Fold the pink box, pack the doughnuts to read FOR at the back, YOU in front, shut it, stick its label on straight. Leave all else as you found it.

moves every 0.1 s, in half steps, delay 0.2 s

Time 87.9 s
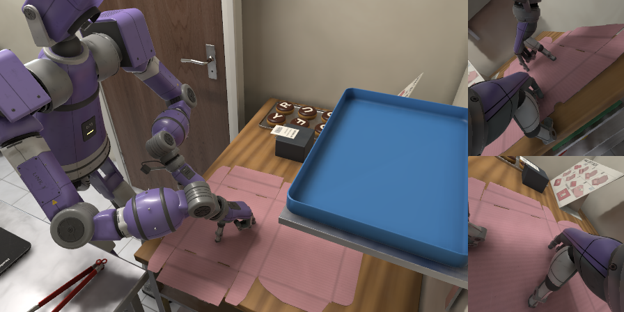C538 R492702424501600501586499552074t515485622i515605624m506544574r490540566e401657392 L460705452506600496416507554029t516484607i516423607m506456575r490460566e442660543

Ri499488503 L511504496
R497518497i500488503
Rt501508503i500487503 L508504498
Rt501509503 L508502498t501499500
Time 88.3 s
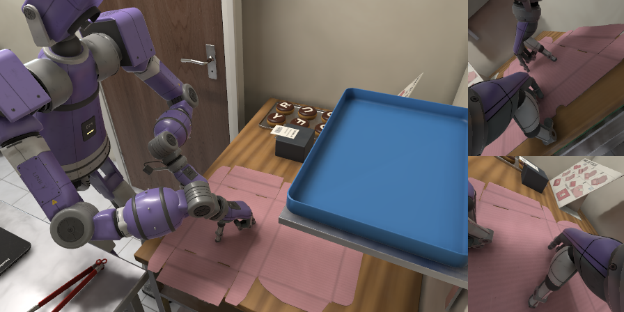C538 R492702424501600501586499551073t514485622i515604624m506544574r490540566e401657392 L460705451505600496416507554030t516484607i516423607m506456575r490460566e444660542

L506498499497500495500
Rt501510503 L506494499494500491500
L504492499491500486500
Rt502510503 L502488498488500480500
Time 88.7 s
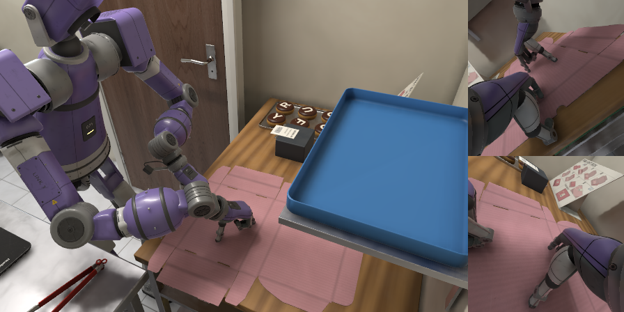C538 R492702424501600501586499551073t514486622i515603624m506544574r490540566e401657392 L461705452508600495416510554030t517485608i516423607m506456575r490460566e443660543

Rt502511503 L502486500485498477500t499497498
L502486500485498477500
L502486500485500477500
Rt502510503 L503486497487500478500e490498512
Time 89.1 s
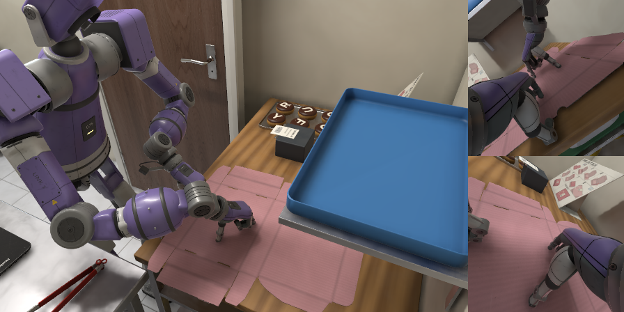C538 R492702424501600500586499551071t515487623i515603624m506544574r490540566e401657392 L461702451524596484419529551029t516484607i516423607m506456575r490460566e439660547

L505484497490500482500
L505484497491500486500
Rt502511503 L504486499494500491500t500501500
L506486499497500495500
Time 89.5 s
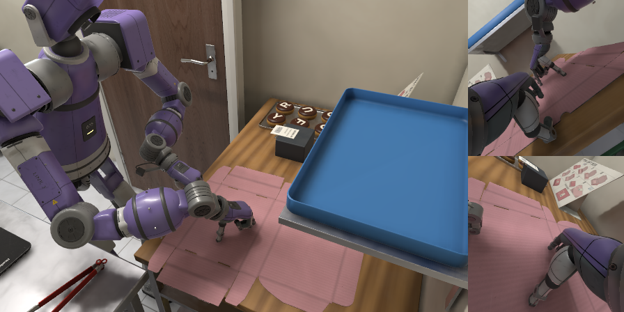C538 R492702424501600501586499551071t515487623i515602624m506544574r490540566e401657392 L462699451535591478423541549027t516482606i516423607m506456575r490460566e437660549

Ri501489503 L509486496
L511486496t500501500
L513486495503500503500
Rt502510502 L517486492504500507500
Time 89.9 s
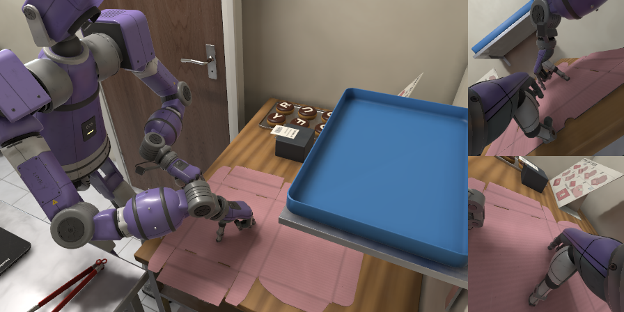C538 R492702424501600500586499551071t515488623i515603625m506544574r490540566e401657392 L463696450537590476424544548028t516483606i516423607m506456575r490460566e437659549

Rt502509502 L520488489506500511500t500501500
L524490489507500513500
Rt502508502i501489502 L528494488509500514500
Rt501507501 L532498487509500514500
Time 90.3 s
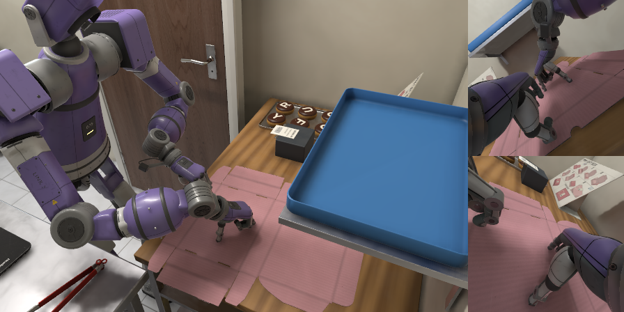C538 R492702424501600500586499551071t515487623i515602625m506544574r490540566e401657392 L467694448530594481421535550029t516483607i516423607m506456575r490460566e441659546

Rt501506501 L533500485509500514500
Rt501505501 L535504484507500513500
L535510484
L535512484502500502500e521496483
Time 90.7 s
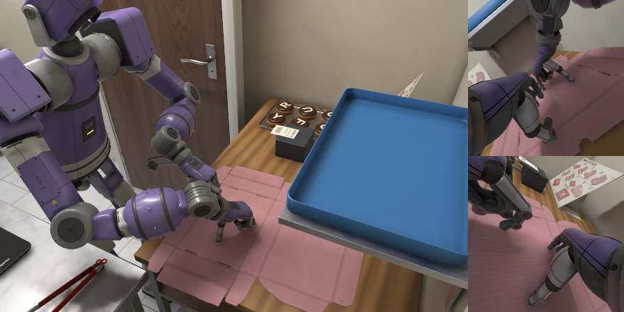C538 R492702424501600500586499551071t515488622i515603624m506544574r490540566e401657392 L474694446520597486418525552029t516483607i516423607m506456575r490460566e447659541

L535516484
L533518485500500500500
L525518491
L517514494
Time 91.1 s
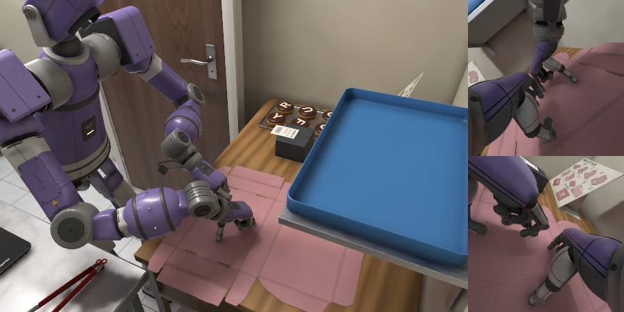C538 R492702424501600500586499551071t515488622i515602624m506544574r490540566e401657392 L480697443520597487418524552029t516483607i516422607m506456575r490460566e450658538

L509512496
L505508497
Rt500505501
L502502500
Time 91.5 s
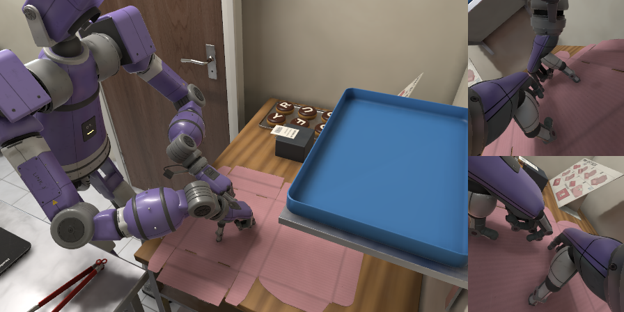C538 R492702424501600500586499551070t515488622i515602624m506544574r490540566e401657392 L482699442520597487418524552029t516483607i516423607m506456575r490460566e450658537

hold
hold
Ri500489503
hold
hold
L504502499
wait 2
